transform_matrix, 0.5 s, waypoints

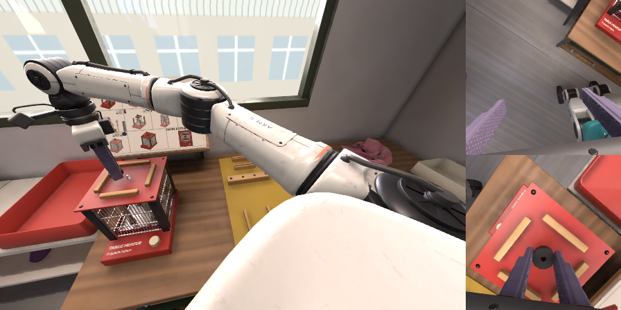R 612 -112 271, 0 0 -100, 98 -19 0, 34. L 379 330 474, 0 0 -100, 0 -100 0, 128. Base. Head -51 37. Camera 125 -68 590, 50 -62 -60, -78 -63 0
right matrix: 0.185 0.983 0.003 0.612 0.983 -0.185 -0.003 -0.112 -0.002 0.003 -1.000 0.271; gripper: 0.034
left matrix: 1.000 0.000 0.000 0.379 0.000 -1.000 0.000 0.330 0.000 0.000 -1.000 0.474; gripper: 0.128
base: 0.000 0.000 0.000
head: -0.890 0.644

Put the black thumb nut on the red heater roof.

right matrix: 0.186 0.983 0.003 0.607 0.983 -0.186 -0.003 -0.132 -0.002 0.003 -1.000 0.256; gripper: 0.024
head: -0.888 0.644
